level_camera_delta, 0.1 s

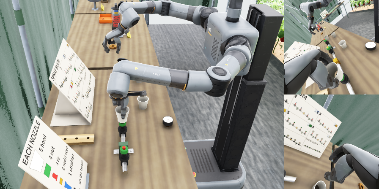R -153 677 1396, 0 100 1, -98 0 19, 39, tips 17 18 124, 26 74 124, 6 75 124, -13 41 66. L -66 705 887, 0 100 0, 12 0 -99, 46, tips 17 -15 123, 26 -77 125, 6 -78 124, -13 -42 56. Base. Camera 1716, 1 57 82, 100 -2 0

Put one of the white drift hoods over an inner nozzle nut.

R500500500500500500501t500500500i500500500m500500500r500500500 L500520500500500500485t501487498i499507499m500507498r500500501 B500500500
